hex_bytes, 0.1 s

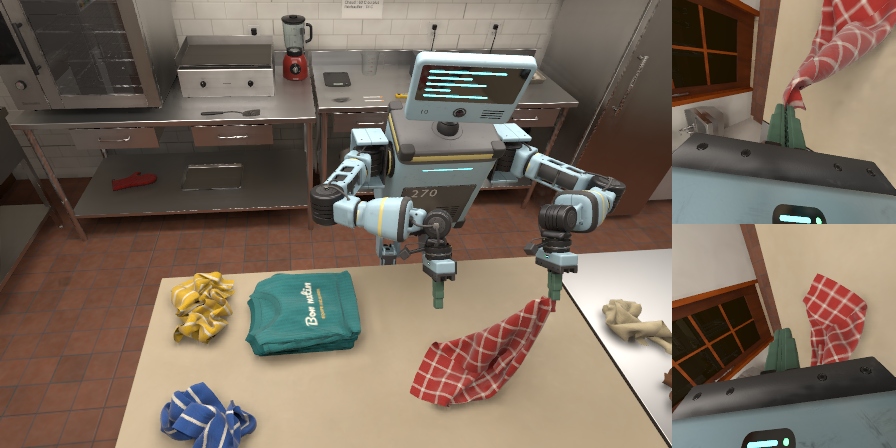R 290 851 654, 6 82 -56, -9 57 82, 0. L 609 854 690, 5 83 -56, -7 56 82, 2. Base. Camera 2004, 2 67 75, 100 -3 0

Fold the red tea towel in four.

800800800800800800F5F800800800800800800FFF8007F8800
